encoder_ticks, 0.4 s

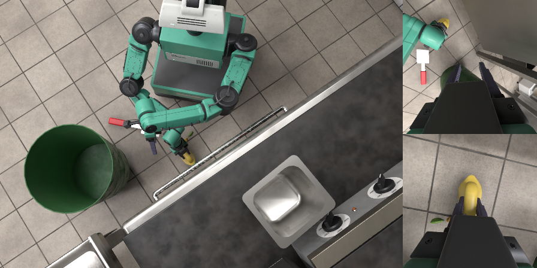R joints 49 18 -89 76 47 -49 15, 496 23 55, 23 29 -93, 79 -62 0, 25. L joints 105 -3 -83 61 -108 96 -10, 511 -86 441, 46 10 -88, 83 29 47, 45. Torso joints 113. Camera 610 134 1817, -13 -3 -99, -19 98 0
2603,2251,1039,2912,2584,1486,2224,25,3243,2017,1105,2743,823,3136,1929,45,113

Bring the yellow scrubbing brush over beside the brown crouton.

2605,2242,1030,2896,2589,1496,2223,0,3242,2017,1105,2742,823,3135,1928,45,113
